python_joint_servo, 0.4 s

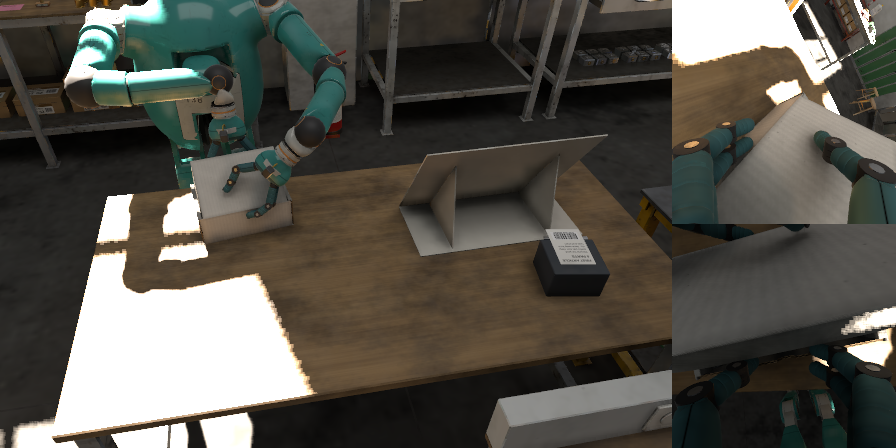R joints 96 35 -74 100 -106 88 7, 474 1 95, 25 -1 -97, -18 -98 -4, 55, tips 0 -36 146, 12 35 146, -12 35 146. L joints 82 33 -55 53 -65 67 -105, 611 -10 106, -1 -76 -65, -63 -50 60, 66, tips 0 42 146, 12 -40 147, -12 -42 147. Torso joints 470. Base. Camera 1629 -130 902, -71 25 -66, 34 94 0
right.servo_j([1.676, 0.607, -1.283, 1.750, -1.842, 1.534, 0.116])
right.gripper.move(0.055)
right.move_thumb(0.000, -0.036, 0.146)
right.move_index(0.012, 0.035, 0.146)
right.move_middle(-0.012, 0.035, 0.146)
left.servo_j([1.431, 0.575, -0.952, 0.923, -1.130, 1.175, -1.824])
left.gripper.move(0.066)
left.move_thumb(0.000, 0.042, 0.146)
left.move_index(0.012, -0.040, 0.147)
left.move_middle(-0.012, -0.042, 0.147)
torso.move(0.470)
base.move(0.000, 0.000, 0.000)

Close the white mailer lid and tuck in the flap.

right.servo_j([1.680, 0.600, -1.283, 1.713, -1.842, 1.528, 0.090])
right.move_thumb(0.000, -0.037, 0.145)
left.servo_j([1.427, 0.577, -0.949, 0.928, -1.125, 1.176, -1.822])
left.gripper.move(0.063)
left.move_middle(-0.012, -0.035, 0.147)
